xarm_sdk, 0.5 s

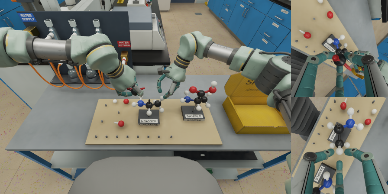R 546 -90 923, -18 33 -92, 98 -2 -20, 32, tips 0 -24 146, 20 12 146, -22 12 146. L 497 45 987, 29 -32 -90, 93 -13 34, 28, tips 0 22 146, 19 -10 146, -20 -11 146. Base. Head 0 48. Camera 106 1 1391, 66 0 -75, 0 -100 0
right.set_servo_cartesian([545.7, -90.5, 923.4, -167.7, -18.8, 85.0])
right.set_gripper_position(192)
right.move_thumb(0.0, -23.9, 146.0)
right.move_index(20.3, 11.7, 146.1)
right.move_middle(-21.5, 12.3, 146.4)
left.set_servo_cartesian([497.1, 45.4, 986.9, 159.3, 15.4, 76.5])
left.set_gripper_position(168)
left.move_thumb(0.0, 22.0, 145.8)
left.move_index(18.9, -10.2, 145.8)
left.move_middle(-19.9, -10.8, 145.7)
base.move(0.0, 0.0, 0.0)
head.move(0.1, 48.1)

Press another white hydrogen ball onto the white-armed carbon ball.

right.set_servo_cartesian([550.0, -99.2, 944.1, -167.7, -18.8, 85.0])
right.set_gripper_position(191)
right.move_thumb(0.0, -24.0, 146.0)
right.move_index(20.5, 12.2, 145.8)
right.move_middle(-21.6, 12.5, 146.4)
left.set_servo_cartesian([504.4, -16.0, 961.4, 157.9, 16.2, 77.3])
left.set_gripper_position(80)
left.move_thumb(0.0, 8.0, 139.8)
left.move_index(4.9, -0.2, 138.8)
left.move_middle(-4.7, -1.2, 138.4)
base.move(-0.1, 0.1, 0.0)
